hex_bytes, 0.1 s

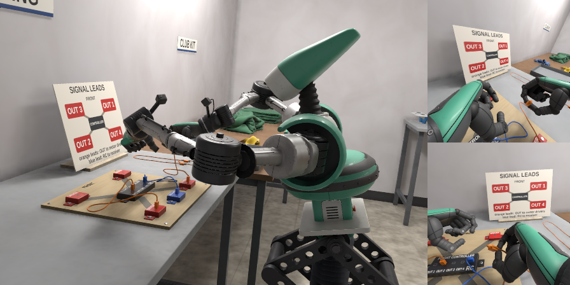R -130 301 1398, -47 74 -48, -81 -14 58, 0, tips 17 38 107, 19 51 108, 7 44 65, -10 42 57, -22 41 52. L -180 287 1337, 40 70 59, 76 12 -64, 12, tips 18 -28 106, 18 -66 107, 7 -43 74, -10 -40 66, -21 -39 60. Base. Camera 419, 1 19 98, 100 -8 0

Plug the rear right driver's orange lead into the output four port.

8327F781B7DF824839FE6800800800800800800800800800800800800800800800800800800800800800DF7800800800800800800800800800800800800800800800800800800
